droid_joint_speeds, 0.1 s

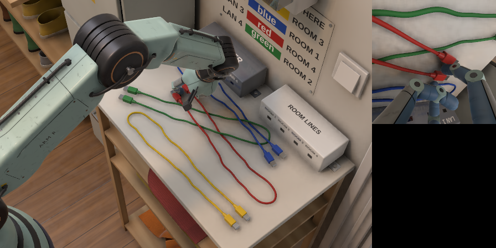R joints -15 52 76 31 50 -108, 546 268 12, -10 41 -91, -18 89 42, 33, tips 0 28 102, 20 11 146, -20 11 146. Torso joints 291. Base. Camera 156 -559 1149, 24 53 -82, 91 -42 0

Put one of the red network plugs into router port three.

[0.00, 0.00, 0.00, 0.00, 0.00, 0.00, 0.77, 0.000, 0.000, 0.000, 0.000, 0.000, 0.000, 0.000, 0.000, 0.000, 0.000, 0.000, 0.000, 0.00]
